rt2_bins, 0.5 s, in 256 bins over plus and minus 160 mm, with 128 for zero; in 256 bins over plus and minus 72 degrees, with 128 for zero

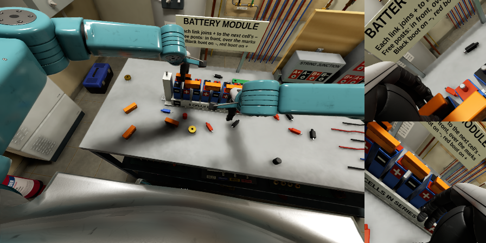R 428 -119 118, -1 0 -100, 99 -13 -1, 34, tips 15 22 124, 24 71 125, 6 72 125. L 573 65 136, 1 -1 -100, -100 1 -1, 14, tips 15 -31 124, 24 -60 124, 6 -60 124. Base. Camera 116 9 539, 51 7 -86, 14 -99 0

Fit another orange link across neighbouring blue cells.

0 127 143 123 128 128 126 164 128 128 128 128 128 128 128 128 128 128 128 134 128 127 128 254 125 146 134 130 119 132 128 122 131 128 128 128
